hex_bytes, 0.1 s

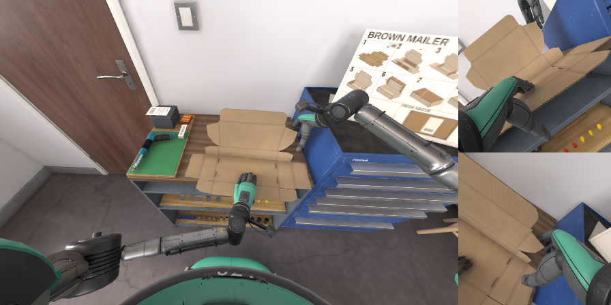R 249 408 410, -14 98 -11, 2 12 99, 74, tips 15 2 125, 21 92 126, 4 91 125, -12 92 122, -28 93 108. L 90 590 298, 19 83 52, -20 55 -81, 96, tips 15 12 123, 21 -106 124, 4 -107 125, -13 -107 122, -28 -104 102. Base. Head 3 45. Camera 1351, 0 76 65, 100 0 0

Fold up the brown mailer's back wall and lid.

8028098038008008003B980080080080080080080080080080080080080080080080080080080080080013B800800800800800800800800800800800800800800800800800800800800
